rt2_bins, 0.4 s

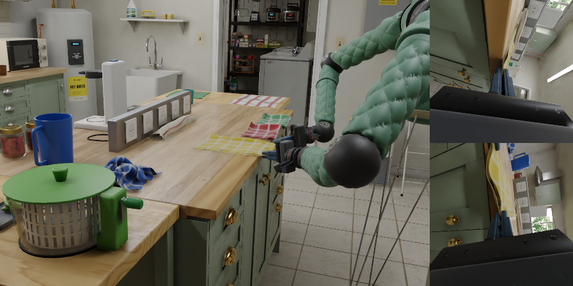R 561 -73 919, 84 52 -19, 16 10 98, 3. L 567 92 917, 83 -52 -19, 16 -10 98, 3. Base. Camera 264 1575 1400, 31 -91 -28, -94 -33 2

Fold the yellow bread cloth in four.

0 127 128 126 126 131 128 238 127 128 126 129 130 128 238 128 128 128
